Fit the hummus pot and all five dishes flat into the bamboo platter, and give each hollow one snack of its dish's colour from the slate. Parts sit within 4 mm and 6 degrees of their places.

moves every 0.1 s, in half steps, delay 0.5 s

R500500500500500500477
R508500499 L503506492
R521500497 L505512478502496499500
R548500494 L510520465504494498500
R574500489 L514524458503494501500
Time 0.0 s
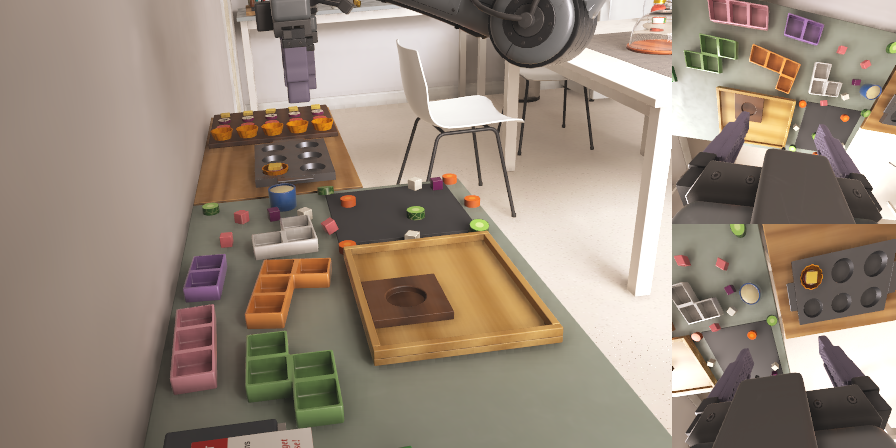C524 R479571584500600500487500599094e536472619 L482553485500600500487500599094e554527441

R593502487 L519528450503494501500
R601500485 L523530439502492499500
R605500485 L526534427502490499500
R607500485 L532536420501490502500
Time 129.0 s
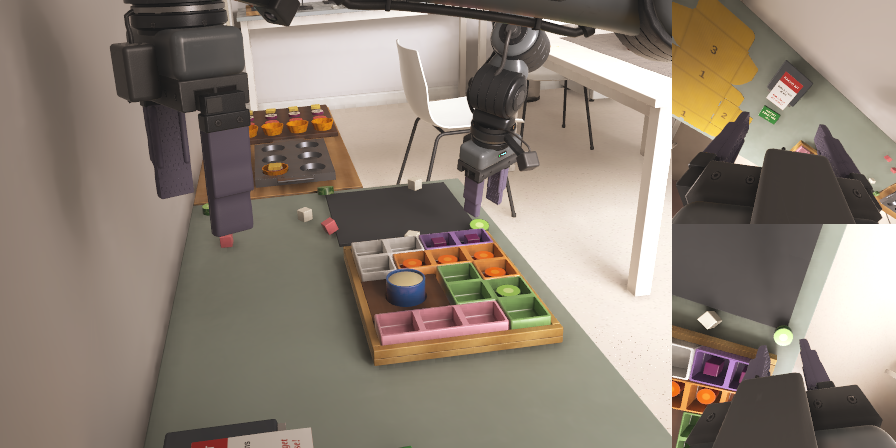C524 R554614515497597525580488559044e553487548 L472547367497600494443503582094e560513371

R500538509
R499528507499498498500
R500514504
hold
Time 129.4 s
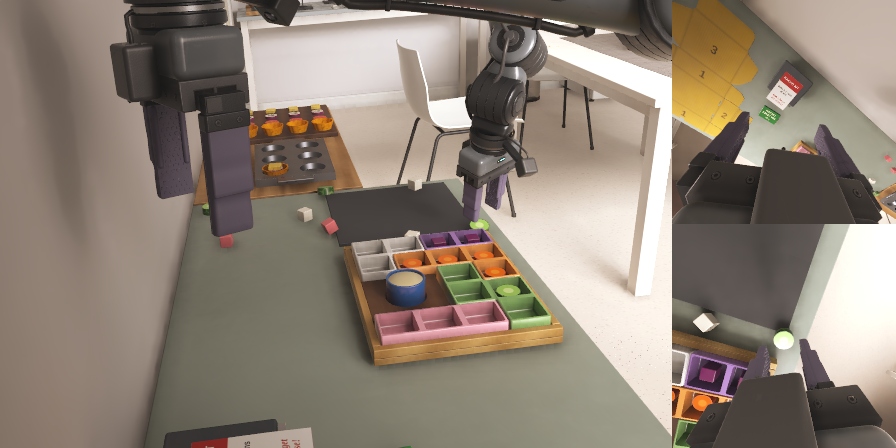C524 R554619517497597525580488559044e553489546 L472547367497600494443503582094e560513371

R502500499500500500497
hold
R500500500500500500497
hold
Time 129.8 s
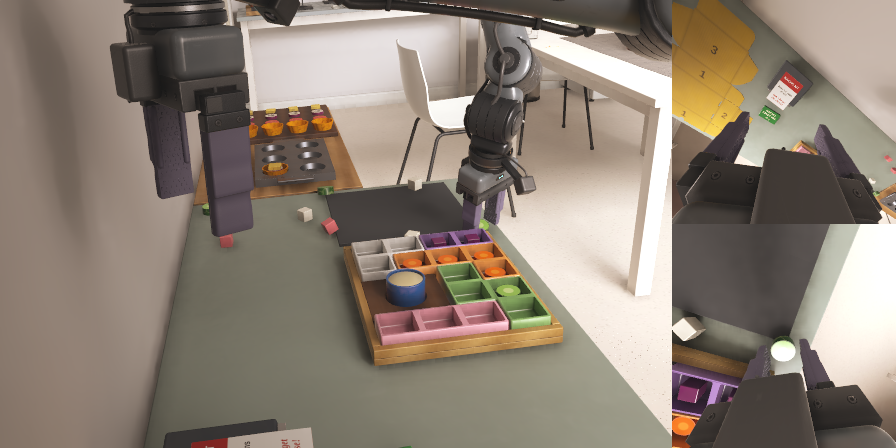C524 R554625518497597525579487560041e552492543 L472547367497600494443503582094e560513371

R500500500500500500497
hold
hold
R501486497500500500497
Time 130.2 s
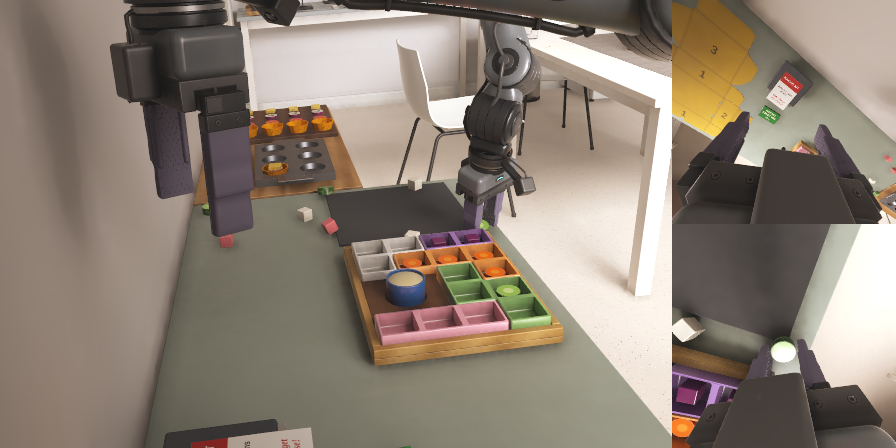C524 R554625518497597525579487560035e552492542 L472547367497600494443503582094e560513371

R501472493
R502454484e500482524
R501442473
R503440457497500499500
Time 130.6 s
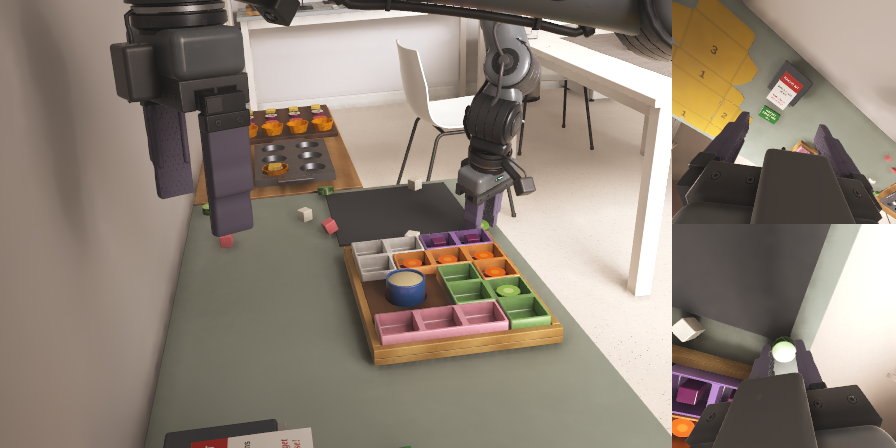C524 R554625518497597525579487560033e552492542 L472547367497600494443503582094e560513371

R501448438496500500500
R499462419493500499500
R499476406491500500500e507518471
R499488400491500500500e505528458
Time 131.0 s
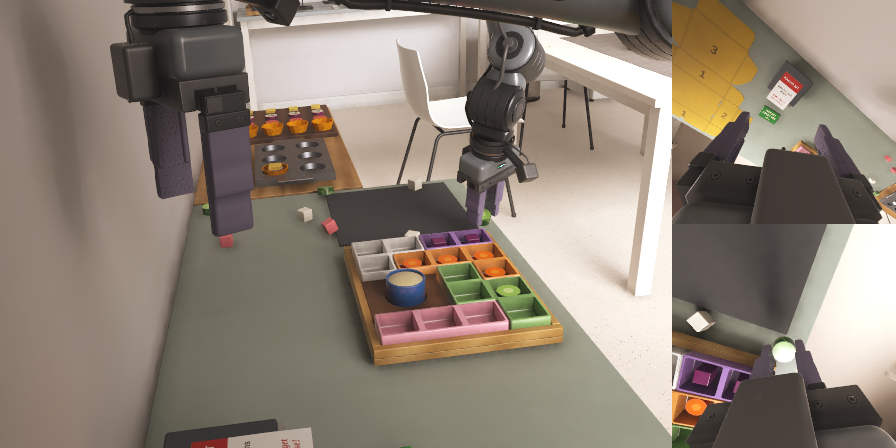C524 R554617515497597525579487560032e552490546 L472547367497600494443503582094e560513371

R500496393488500499500e508530446
R499500391488500499500e509528441
R499502391488500499500e505528438
R499500391488500499500e504526437
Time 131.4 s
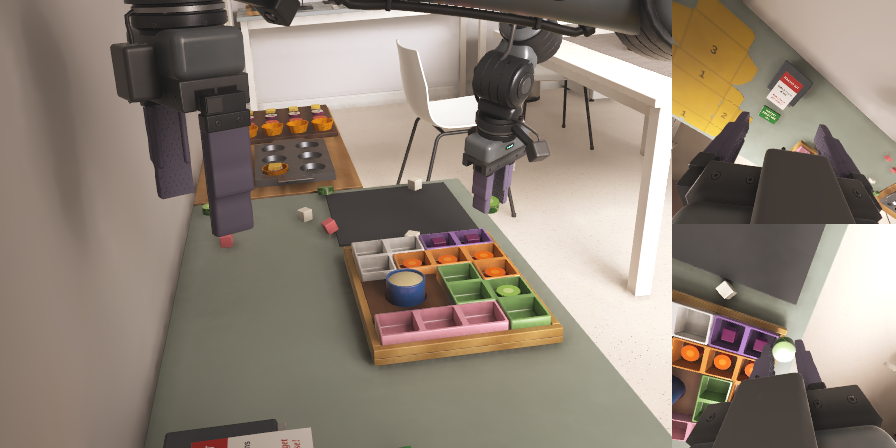C524 R555607500498598520579489561032e554488546 L472547367497600494443503582094e560513371

R498500393488500499500e503524435
R498504398490500498500e502522436
R499506406490500498500e498518437
R501512419491500500500e498514442
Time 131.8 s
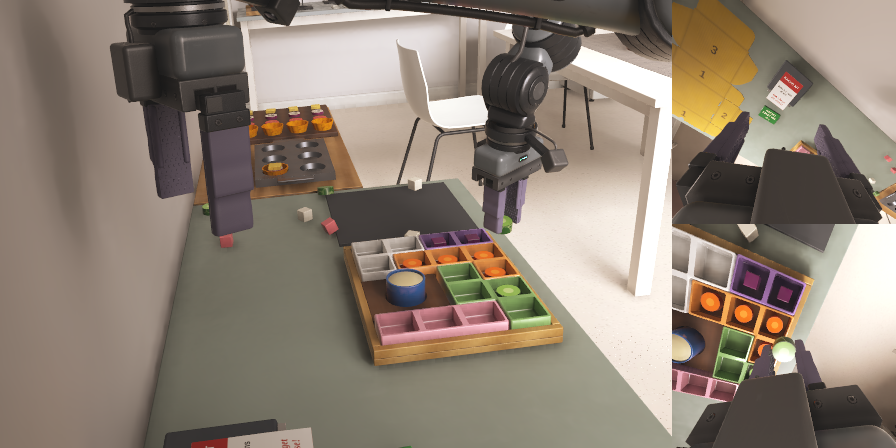C524 R555606477498599512579494561032e556494535 L472547367497600494443503582094e560513371

R499522435493500499500e496512447
R501530462496502500500e493510461
R501532487
R500524500
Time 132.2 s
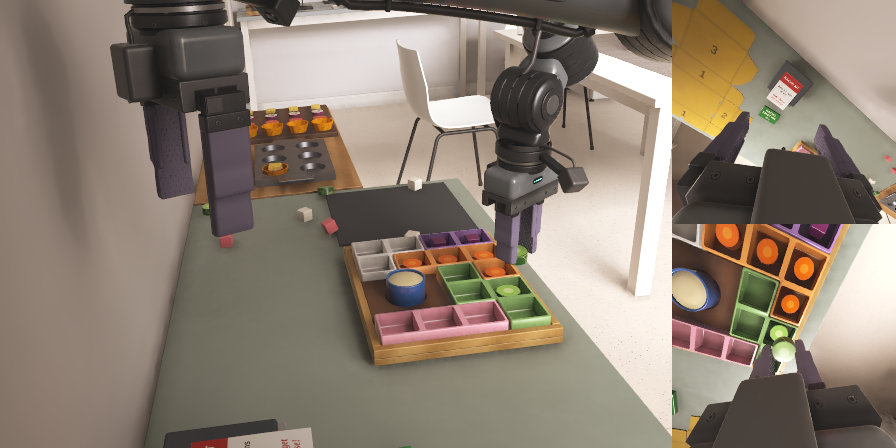C524 R554607453500600504579498562032e557499521 L472547367497600494443503582094e560513371

R497512499
R500504500
hold
R501500502
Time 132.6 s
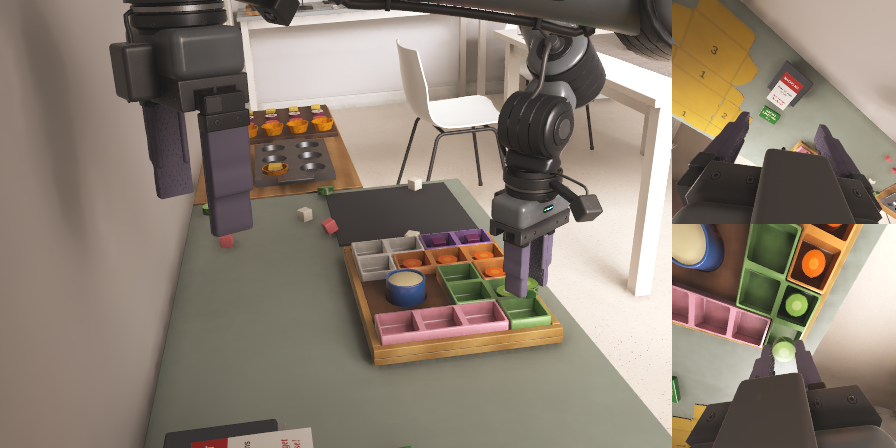C524 R554612441500600500579500561032e556502509 L472547367497600494443503582094e560513371

hold
R500502500
R500508500
R500512500
